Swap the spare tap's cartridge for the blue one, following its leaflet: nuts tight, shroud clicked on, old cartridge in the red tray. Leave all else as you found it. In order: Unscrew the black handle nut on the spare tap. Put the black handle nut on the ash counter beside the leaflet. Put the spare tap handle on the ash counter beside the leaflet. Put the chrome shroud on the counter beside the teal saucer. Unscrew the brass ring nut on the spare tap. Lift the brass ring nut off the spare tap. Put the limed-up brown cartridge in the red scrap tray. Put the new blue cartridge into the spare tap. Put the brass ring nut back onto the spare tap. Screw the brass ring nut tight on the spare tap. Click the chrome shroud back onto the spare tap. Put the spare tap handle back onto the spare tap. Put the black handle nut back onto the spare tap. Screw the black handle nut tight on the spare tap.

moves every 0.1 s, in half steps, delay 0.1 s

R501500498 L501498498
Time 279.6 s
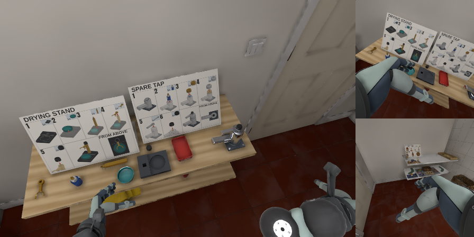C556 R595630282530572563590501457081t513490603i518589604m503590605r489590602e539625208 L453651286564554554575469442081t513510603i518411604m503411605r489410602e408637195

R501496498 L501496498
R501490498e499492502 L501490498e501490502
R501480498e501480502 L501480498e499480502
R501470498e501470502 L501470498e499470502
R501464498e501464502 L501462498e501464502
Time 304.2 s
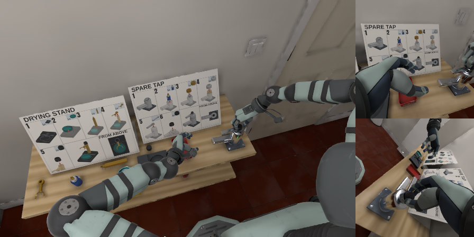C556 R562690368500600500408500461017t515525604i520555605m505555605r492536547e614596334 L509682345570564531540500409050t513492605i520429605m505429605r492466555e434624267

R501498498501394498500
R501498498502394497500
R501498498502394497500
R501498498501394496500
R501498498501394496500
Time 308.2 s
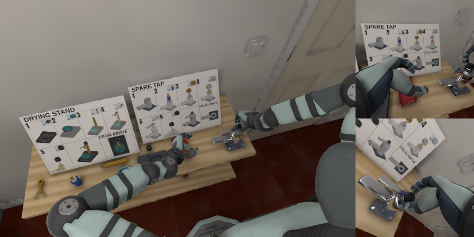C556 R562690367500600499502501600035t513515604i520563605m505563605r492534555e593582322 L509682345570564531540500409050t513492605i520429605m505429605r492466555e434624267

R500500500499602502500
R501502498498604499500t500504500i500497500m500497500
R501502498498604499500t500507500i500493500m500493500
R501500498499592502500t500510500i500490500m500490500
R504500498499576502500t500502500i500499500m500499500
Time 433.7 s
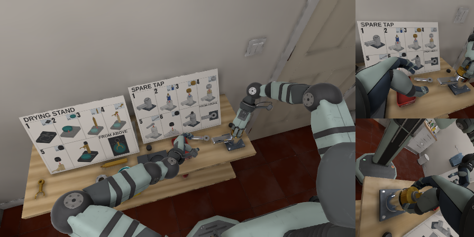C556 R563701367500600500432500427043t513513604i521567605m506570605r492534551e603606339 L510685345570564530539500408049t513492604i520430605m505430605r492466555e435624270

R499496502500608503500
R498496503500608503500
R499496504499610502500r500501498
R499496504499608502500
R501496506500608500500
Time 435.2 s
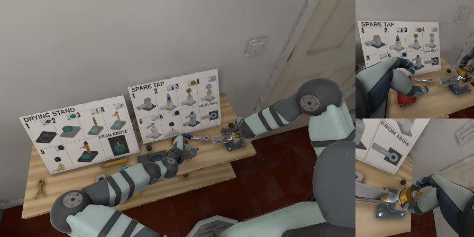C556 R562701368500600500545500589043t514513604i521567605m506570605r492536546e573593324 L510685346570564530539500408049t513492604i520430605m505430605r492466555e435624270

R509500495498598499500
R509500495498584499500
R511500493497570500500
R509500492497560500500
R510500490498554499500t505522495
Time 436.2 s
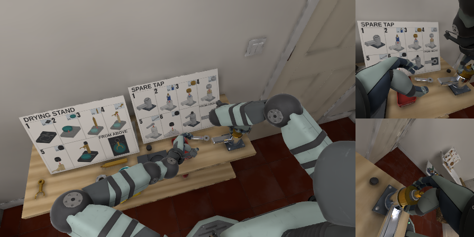C556 R562701367500600500600500504043t508512604i522567605m506568605r492536546e566607328 L510685346570564530539500408049t513492604i520430605m505430605r492466555e435624270

R506500499500504500500
R504500501500518500500
R504500501499534502500t511524495i497487498
R506500502499542502500
R506500502500542500500t514524495
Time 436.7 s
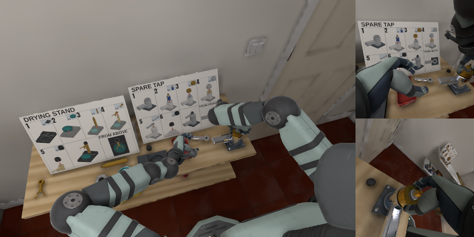C556 R562701366500600500599500488042t508512604i521567606m505567605r492536546e564612329 L510685345570564530539500408049t513492604i520430605m505430605r492466555e435624270

R506498502500528500500e488520499
Rt517524495i496486498
R508498503502504501500
hold
hold
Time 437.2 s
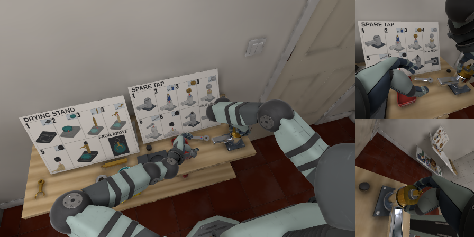C556 R562701366500600500596500473042t508512604i519567606m505566605r492536546e563613329 L510685345570564530539500408049t513492604i520430605m505430605r492466555e435624270

Rt513519497i498489498m500496499 L482506494500496500500t500501500i500499500m500499500
R508498506t505507500i499496500m500499500 L455512486500492500500t500505500i500496500m500495500
Rt501500500i501500500m500501500 L429518478500490500500t500508500i500492500m500492500
Rt501500500i500501500 L410524473500486500500t500510500i500490500m500490500
Rt502500500i500501500m500501500 L401526468500484500500t500511500i500491500m500489500
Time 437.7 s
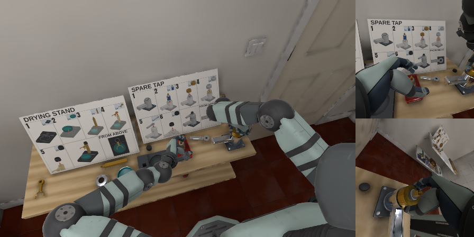C556 R562700367500600500596500472045t506510604i519568606m505567605r492536546e563613329 L497688342568564535545500411061t513497604i520424606m505424605r492466555e430628256

R504498501t502500500i500501500m500501500 L401526468502486501500i500492500
R506484499t502499500i500503500m500503500 L402526469500486503500
R504468498t504495500i500506500m500507500r500499502 L402526469499484502500
R502448497502496501500t505494500i501507500m500507500r500499504 L401526468500484500500
R505436496503492502500t505499501i501500500m501500500r500499504 L401526468500484500500
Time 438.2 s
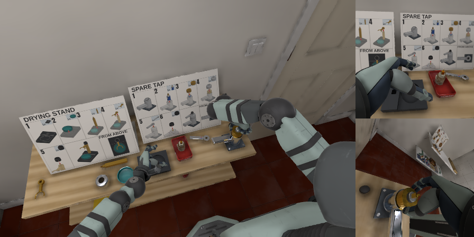C556 R562696367500600500596500472054t509506604i519573606m505572605r492535547e564609327 L469696335562565544558500418080t513507604i520414605m505415605r492466555e429636232

R515444497507482508500t503503501i501496500r500499505 L401526468500484500500
R526466500511472511500t501504500m500497500r500499505 L402524469500484500500
R534484501513468513500 L404524471500486500500
R537494501513468513500 L404524471500486503500
R539498502514468511500r500500501 L401526471500484503500
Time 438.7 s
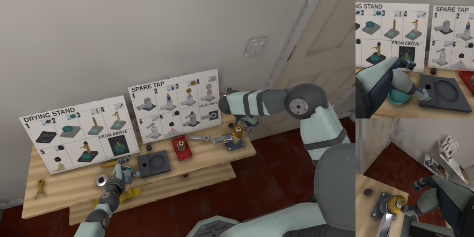C556 R568685368491599508599510495051t512507604i520570606m505571605r492534554e581592327 L440703327555564553569500428080t513507604i520414605m505415605r492466555e432641219

R537500501514468511500 L399526470500484500500
R539498502516468512500 L399526467500484500500
R539498502516468512500 L407524470500484500500
R542498502513468513500 L423518475500488500500
R542500502513468513500 L445512483500492503500
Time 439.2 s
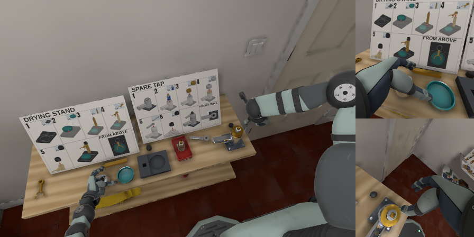C556 R577685369476596516594519527050t512508604i520570606m505571605r492534555e600584325 L413711319547564560579500438080t513507604i520414605m505415605r492466555e431640221

R542500505514468511500 L473506492500494503500
R540498504516468512500 L494500498
R540498504516468512500
R542498502514468511500 L502496497500500500500
R542500502514468511500
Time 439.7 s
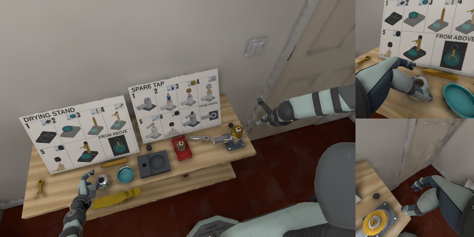C556 R588685371460590518579523557050t512508604i520570606m505571605r492534555e623583322 L407712318545564562580501441080t513507604i520414605m505415605r492466555e431640222

R542500505514468511500
R541498506514468511500
R542500505514468511500
R542500505514468511500
R542500505514468511500
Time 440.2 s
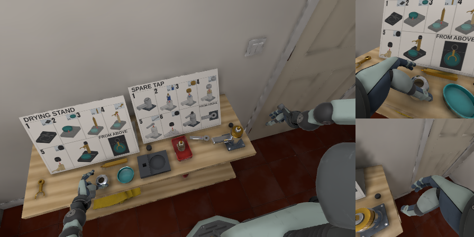C556 R598685372445582515554522581050t512508604i520570606m505571605r492534555e655596310 L407712318545564562580501441080t513507604i520414605m505415605r492466555e431640223

R539500505514466511500e579566440
R535502504514466511500e529516462
R536502505514468511500e498480483
R539500505517468511500e494484495
R539498505516466512500e499500502
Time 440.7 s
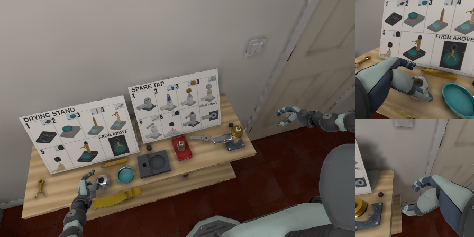C556 R608685374433574506524515596050t512508604i520570606m505571605r492534555e664601301 L407712318545564562580501441080t513507604i520414605m505415605r492466555e431640222

R542498505516468512500e499510512
R541500506516468512500e499514517
R539500505514470511500e500524523
R530500503511476509500e501526521
R522500502508482506500e499520517
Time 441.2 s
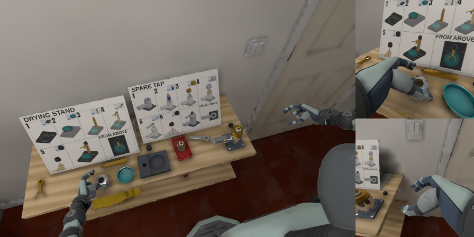C556 R618684375425566493494503600050t512508604i520570606m505571605r492534555e663605305 L407712318545565562580501441080t513507604i520414605m505415605r492466555e431640222

R511498499505490504500e499512512
hold
L501498498
hold
hold
hold
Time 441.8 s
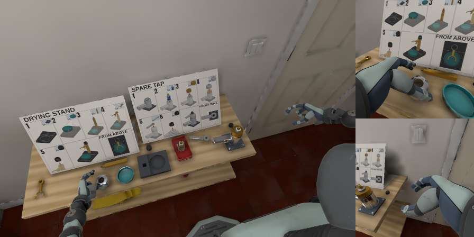C556 R620684375424565490487500599050t512508604i520570606m505571605r492534555e663607307 L407712318545564562580501441080t513507604i520414605m505415605r492466555e431640222

R500500500
R497498500 L500500497
hold
hold
hold
L501508498
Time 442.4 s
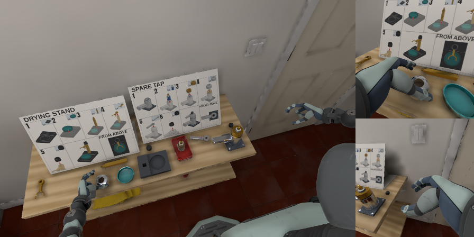C556 R619684376424565490487500599050t512508604i520570606m505571605r492534555e663607307 L407712318545564562580501441080t513507604i520414605m505415605r492466555e431640223

L501520498
L501530498
L501536498
L501530498
L501518498
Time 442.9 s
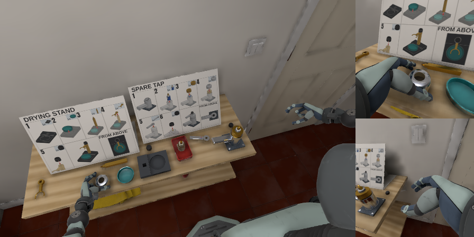C556 R619684376424565490487500599050t512508604i520570606m505571605r492534555e663607307 L407720318545564562580501440080t513507604i520414605m505415605r492466555e429639234

L502508497
hold
hold
Lt500498500m500501500
Lt500494500i500504500m500505500
Lt500491500i500507500m500508500
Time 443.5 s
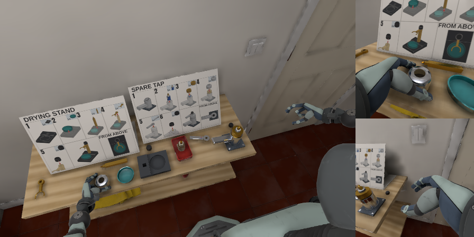C556 R619684376424565490487500599050t512508604i520570606m505571605r492534555e663607307 L407722318545564562580501441076t513504605i520415606m505416605r492466555e429640236

L501498498t500490500i500509500m500511500
Lt500490500i500509500m500511500
Lt500489500i500510500m500511500
Lt500495500i500510500m500505500
Lt500493500i499500500
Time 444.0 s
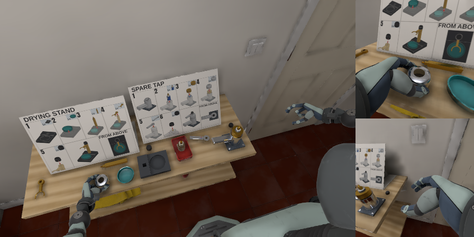C556 R619684376424565490487500599050t512508604i520570606m505571605r492534555e663607307 L407722318545564562580501441053t513494605i520428606m505428606r492466555e429639236

Lt501478497i499505500m500509498r500500498
Lt502465492i499512499m500515496
Lt502464491i499515499m500517496r500500497
L501490498t502464490i499518498m500520495
L501480498m499521495r500500498
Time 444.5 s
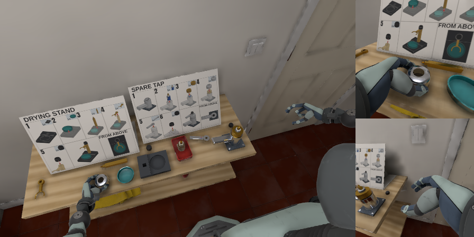C556 R619684376424565490487500599050t512508604i520570606m505571605r492534555e663607307 L407721318545564562580501441050t513491605i520428606m505427605r492466552e429639235

L500470497r500500498
L501462498t503464490r500500498
L501466498
L501476498r500500498
L501488498
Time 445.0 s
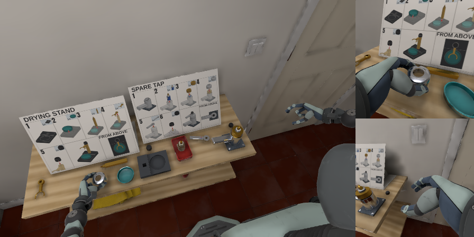C556 R619684376424565490487500599050t512508604i520570606m505571605r492534555e663607307 L407713318545564562580501441050t513491605i520428606m505428605r492466550e431640223

hold
Lr500499499
L501498498
hold
Lr500499499
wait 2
L521494506500502500500
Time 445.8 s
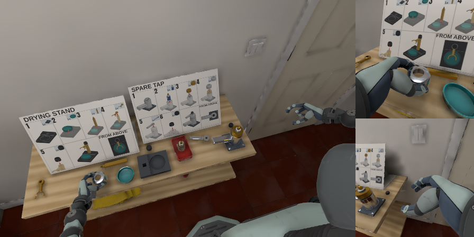C556 R619684376424565490487500599050t512508604i520570606m505571605r492534555e663607307 L407713318545564562580501441050t513491605i520428606m505428605r492465547e431640223

L544490512
R501500498 L570484521500504500500e501498488
L589480529500506500500
L596480529498508499500
L598478531500508500500
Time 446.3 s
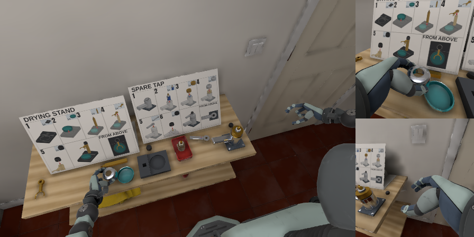C556 R619684376424565490487500599050t512508604i520570606m505571605r492534555e663607307 L424710323547565560578501438050t513491605i520428606m505428605r492464547e431640221

L597478532500506500500
L595480531500506500500
L598480531500508500500
L598480531500508500500
L596480529498506499500
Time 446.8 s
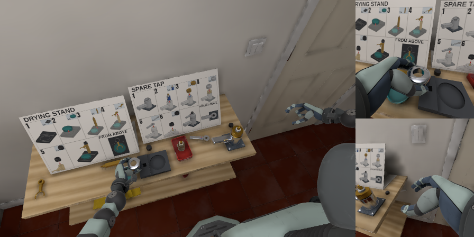C556 R619684376424565490487500599050t512508604i520570606m505571605r492534555e663607307 L451704332551565556574501433050t513491605i520428606m505428605r492464547e429636232

L596480529498506499500e494482576
L597480532500508500500e500484584
L597480532500508500500
L595480531500506500500
L596480529500506500500
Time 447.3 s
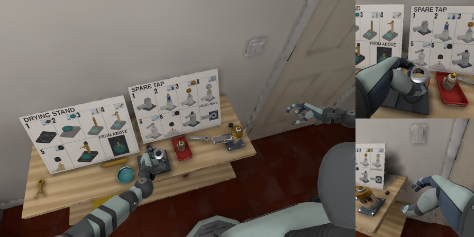C556 R619684376424565490487500599050t512508604i520570606m505571605r492534555e663607307 L478699341555565552569500428050t513491605i520428606m505428605r492464547e430631255

L596480529500506500500
L595478531500506500500
L595478531500506500500
L595478531500506500500e561476598
L595480531499506502500
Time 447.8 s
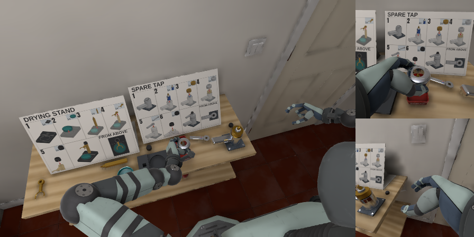C556 R619684376424565490487500599050t512508604i520570606m505571605r492534555e663607307 L505694350558566549565499424050t513491605i520428606m504428605r492464547e442624283

L593480530499506502500
L593478530500506500500
L596480529500506500500
L593480530498506499500
L592480528498506499500e580506550
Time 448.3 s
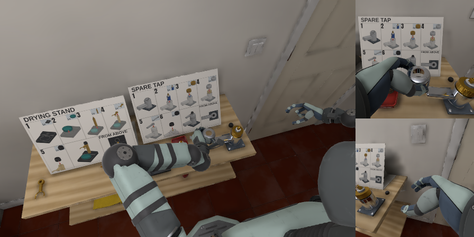C556 R620684376424565490487500599050t512508604i520570606m505571605r492534555e663607307 L532689359560566545560499420050t513491605i520428606m504428605r492464547e465620304

L593478530500506500500
L592480528500506500500t502464489m501520495r499499500
L584486525500506500500
L572496521500504500500
L546514513
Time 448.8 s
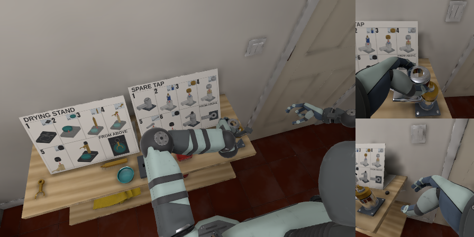C556 R620685376424565490487500599050t512508604i520570606m505571605r492534555e663606307 L558684367563566540555498417050t513491604i521428606m506428605r491464547e486621312

L521530506500502500500
L504532501
L500524497
L498514496
hold
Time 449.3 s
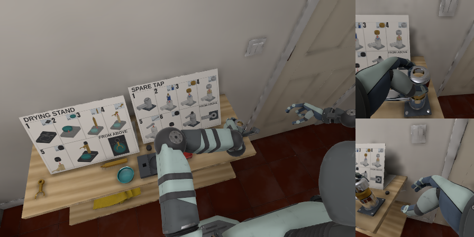C556 R619684376424565490487500599050t512508604i520570606m505571605r492534555e663606307 L562691369563567540554498416050t513491604i521428606m506428605r491464547e490625313

hold
hold
hold
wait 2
L497496498
L495496496
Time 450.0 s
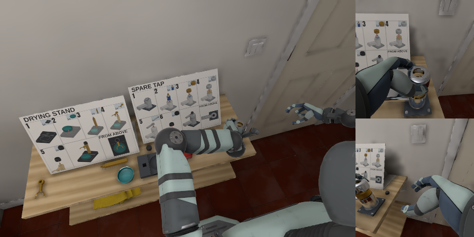C556 R620684376424565490487500599050t512508604i520570606m505571605r492534555e663606307 L562691369563567540554498416050t513491604i521428606m506428605r491464547e489625313

hold
hold
Lt504464490i497517498
hold
hold
L499500494499500502500
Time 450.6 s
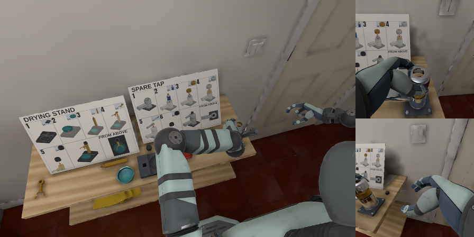C556 R620684376424565490487500599050t512508604i520570606m505571605r492534555e663606307 L562691368563567540554498416050t514491605i520428606m506428605r491464547e489625313

L501502493498500503500
L501504493496500502500
L501506493496500502500
L501512496499500502500
L500516497
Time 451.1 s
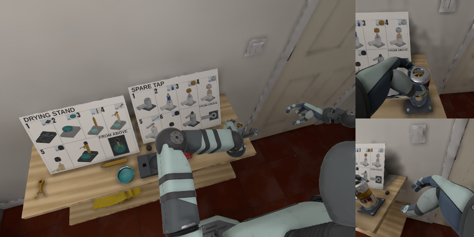C556 R620684376424565490487500599050t512508604i520570606m505571605r492534555e663606307 L562693367562569538554497416050t514491605i519428606m506428605r491464547e490626314

L500516497
L498518496
L500512497
L501506496
hold
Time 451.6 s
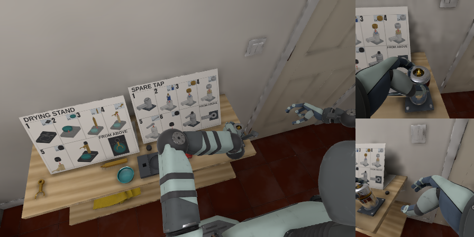C556 R620685376424565490487500599050t512508604i520570606m505571605r492534555e663606307 L562697368562569538554497416050t514491605i519428606m506428605r491464547e491628314

Lt501464490i499517498
hold
hold
L498498496
hold
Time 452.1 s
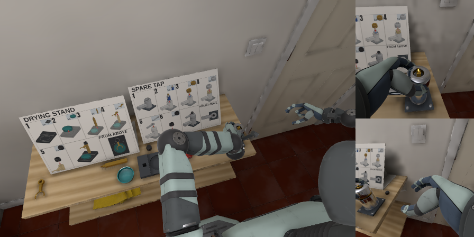C556 R619684376424565490487500599050t512508604i520570606m505571605r492534555e663606307 L562698368562569538554497416050t513491604i520428606m506428605r491464547e491628314

hold
L500504497
L500510497
L498514496
L498518496
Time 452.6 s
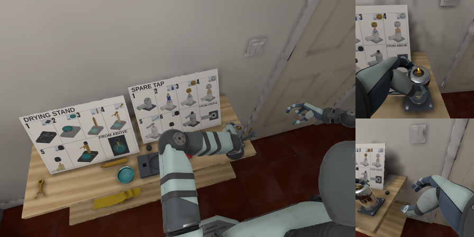C556 R620684376424565490487500599050t512508604i520570606m505571605r492534555e663606307 L562699368562569538554497416050t513491604i520428606m506428605r491464547e491629314

L498522496
L498526496
L500528497
L501528496t501464490m498519496
L501524496
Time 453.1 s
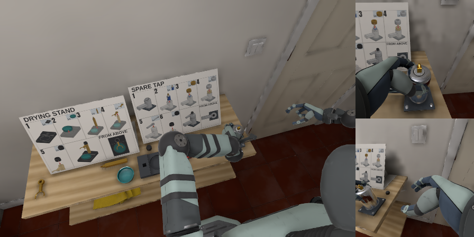C556 R619684375424565491487499599050t512508604i520570606m505571605r492534555e663607307 L562701368562568540555499416050t515491605i521428605m508428604r491464547e492630314

L501520496
L501508496
L501498496
L501492496
L501490496
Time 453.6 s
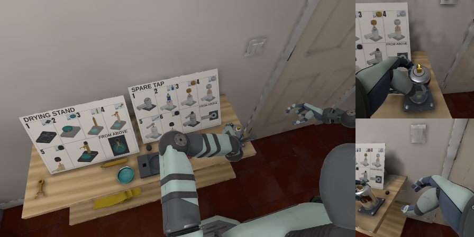C556 R620685376424565490487500599050t512508604i520570606m505571605r492534555e663607307 L562701368562569538554498416050t514491604i521428605m506428605r491464547e492630314

L499490494
Lt504463489m499520496
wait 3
Lt502481497i499509499m500511498
L498492496t500501500i500501500m500501500
Li500499500m500499500
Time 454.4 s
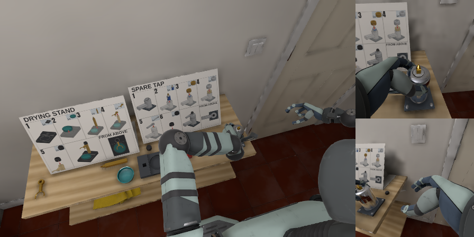C556 R620684376424565490487500599050t512508604i520570606m505571605r492534555e663606307 L562700368561569538555497416052t512491604i520427605m505426605r491464547e492629314

hold
Lt501500500
Lt500501500i500499500m500499500
Lt500505499i500496500m500496500
Lt500509500i500491500m500492500r500501504
Lt500510500i500490500m500490500r501502505
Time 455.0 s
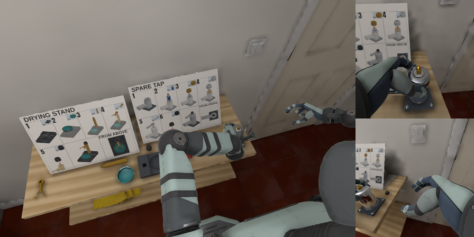C556 R620684376424565490487500599050t512508604i520570606m505571605r492534555e663606307 L562700367562569538554497416060t512495604i520423605m505422605r491464547e491629314

Lt500509500i500492499m500491500r501502506
Lm500496500
Lt500502500i500501500r500501503
Lm500502500
Li500499499m500503500
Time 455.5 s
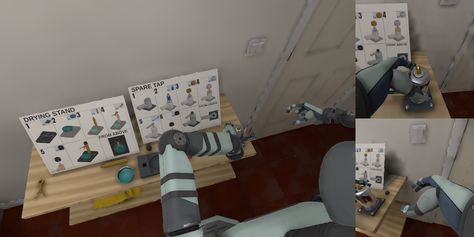C556 R620684376424565490487500599050t512508604i520570606m505571605r492534555e663606307 L562700367562569538554497416078t512506604i520417606m505413605r492466555e491629314

Li500499499m500503500
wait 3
L500490497i501497498e499502502
L500476497e494496498
L497458498500504503500
L497440498501510508500
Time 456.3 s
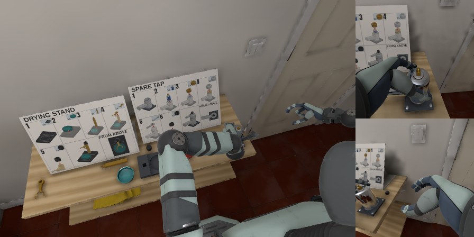C556 R620684376424565490487500599050t512508604i520570606m505571605r492534555e663606307 L562696368562569538554497416075t512506604i520420607m505416605r492467555e490627314

L487446500499516514500t500496500m500503500
L472476501498524522500t500492500i500500498m500507500
L458500502499528524500t500490500i500503498m500510500
L452510503500528523500t500495500i500505498m500510500
L452512503500528523500t500495500i500507499m500505500
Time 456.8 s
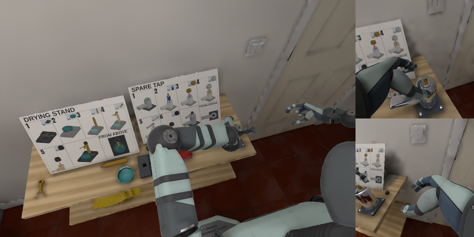C556 R620684376424565490487500599050t512508604i520570606m505571605r492534555e663606307 L555689368555580526536505407061t512497604i520422606m505424605r492467555e482617310

L455510503499528524500t500496500i500504500m500503500
L455510503499528524500t500498500i500502500m500501500
L455512503499528524500t501490500i500505500m500506499
L455512503497526523500t500499500i500502500m500501500e479498491
L455512503500526523500t500492499i500505500m500504499e482496491
